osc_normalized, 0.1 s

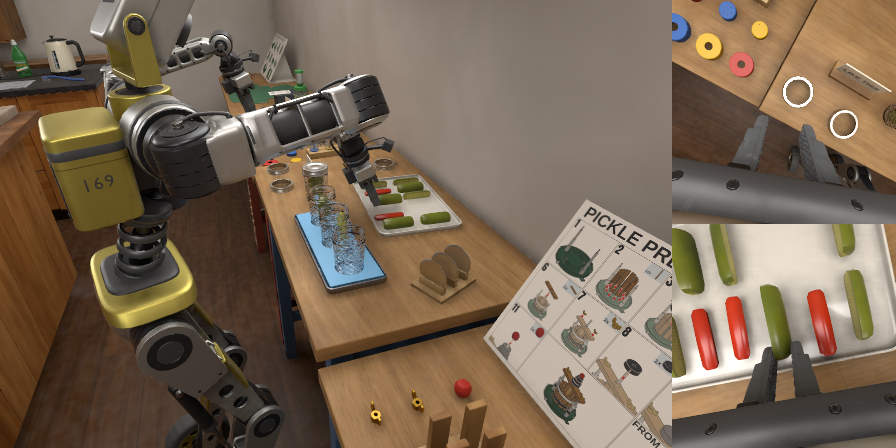R 539 -27 899, 34 -14 -93, -38 -92 0, 17. L 405 420 1062, 29 0 -96, 0 -100 0, 36. Base. Camera -88 -828 1413, 46 73 -50, 84 -55 -3

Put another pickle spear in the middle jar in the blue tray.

[-0.012, -0.010, 0.128, 0.118, 0.070, -0.037, 0.72, 0.000, 0.000, 0.000, 0.000, 0.000, 0.000, 0.35, 0.000, 0.000, 0.000]
